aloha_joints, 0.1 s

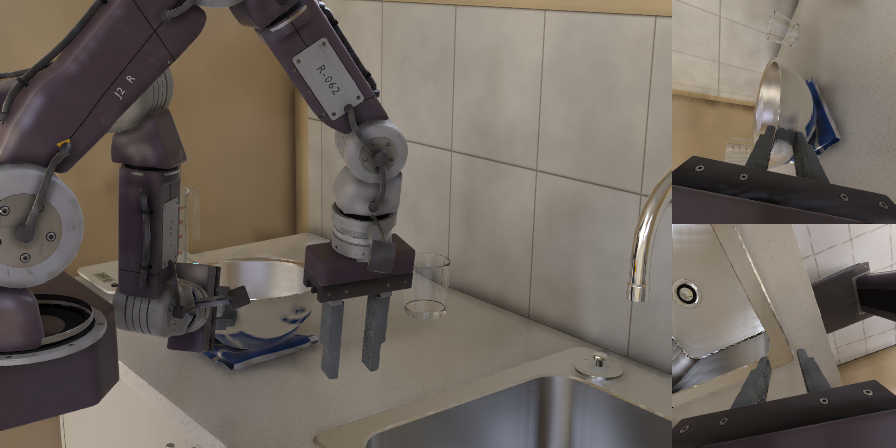R joints 9 33 112 17 36 -103, 422 -199 134, 3 17 -99, -98 17 0, 40. L joints -49 67 117 -92 70 -86, 440 124 98, 72 61 -34, -26 -22 -94, 28. Torso joints 801. Camera -185 -1023 575, 56 79 -26, 81 -58 0
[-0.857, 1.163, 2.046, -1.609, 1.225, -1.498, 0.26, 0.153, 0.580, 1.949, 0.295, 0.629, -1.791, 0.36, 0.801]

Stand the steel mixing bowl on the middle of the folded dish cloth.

[-0.862, 1.190, 2.031, -1.609, 1.231, -1.486, 0.01, 0.154, 0.577, 1.953, 0.297, 0.627, -1.794, 0.36, 0.801]
